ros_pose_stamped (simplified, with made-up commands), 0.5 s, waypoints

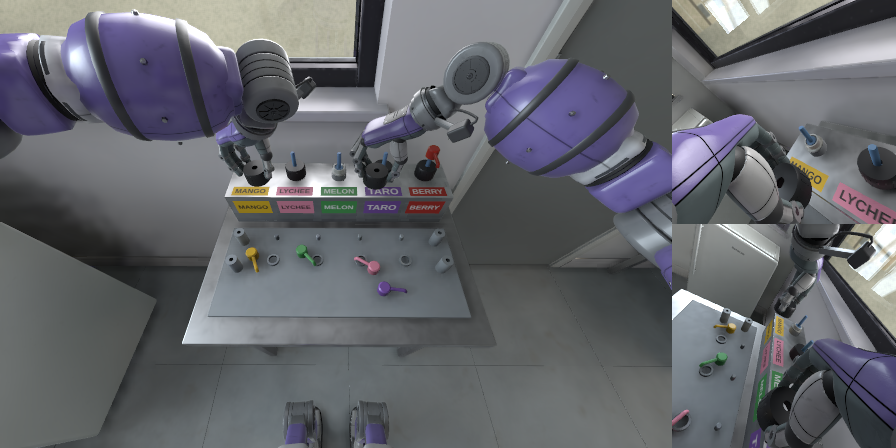R 519 -82 210, -1 0 -100, 32 95 0, 43, tips 15 18 124, 21 75 125, 3 76 125, -13 69 121. L 534 166 210, 0 0 -100, -52 -85 0, 42, tips 15 -18 124, 21 -74 125, 4 -76 125, -13 -70 122. Base. Head 0 55. Camera 157 0 546, 57 0 -82, 0 -100 0
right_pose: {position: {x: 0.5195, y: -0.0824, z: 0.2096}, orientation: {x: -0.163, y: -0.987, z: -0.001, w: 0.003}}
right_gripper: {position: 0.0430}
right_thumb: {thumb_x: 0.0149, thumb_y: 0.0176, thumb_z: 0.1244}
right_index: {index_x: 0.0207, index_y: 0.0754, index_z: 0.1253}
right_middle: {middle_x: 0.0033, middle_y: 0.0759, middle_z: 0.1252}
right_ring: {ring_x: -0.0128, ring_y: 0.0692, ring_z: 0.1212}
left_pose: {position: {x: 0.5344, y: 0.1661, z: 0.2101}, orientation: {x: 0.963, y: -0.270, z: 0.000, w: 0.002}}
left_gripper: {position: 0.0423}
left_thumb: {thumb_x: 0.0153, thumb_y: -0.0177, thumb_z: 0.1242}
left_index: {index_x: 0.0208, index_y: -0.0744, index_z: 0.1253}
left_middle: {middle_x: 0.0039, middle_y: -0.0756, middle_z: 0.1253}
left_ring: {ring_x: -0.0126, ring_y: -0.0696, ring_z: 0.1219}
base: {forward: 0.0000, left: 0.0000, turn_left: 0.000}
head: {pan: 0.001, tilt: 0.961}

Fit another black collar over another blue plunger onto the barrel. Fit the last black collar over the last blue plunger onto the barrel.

right_pose: {position: {x: 0.6001, y: -0.0215, z: 0.2627}, orientation: {x: -0.102, y: -0.995, z: -0.002, w: 0.001}}
right_gripper: {position: 0.0281}
right_thumb: {thumb_x: 0.0149, thumb_y: 0.0356, thumb_z: 0.1204}
right_index: {index_x: 0.0211, index_y: 0.0647, index_z: 0.1235}
right_middle: {middle_x: 0.0037, middle_y: 0.0693, middle_z: 0.1236}
left_pose: {position: {x: 0.6075, y: 0.2051, z: 0.2621}, orientation: {x: 0.981, y: -0.192, z: 0.002, w: 0.000}}
left_gripper: {position: 0.0274}
left_thumb: {thumb_x: 0.0162, thumb_y: -0.0337, thumb_z: 0.1215}
left_index: {index_x: 0.0203, index_y: -0.0637, index_z: 0.1235}
left_middle: {middle_x: 0.0042, middle_y: -0.0692, middle_z: 0.1240}
left_ring: {ring_x: -0.0126, ring_y: -0.0705, ring_z: 0.1220}
base: {forward: -0.0001, left: -0.0001, turn_left: 0.000}
head: {pan: -0.001, tilt: 0.960}
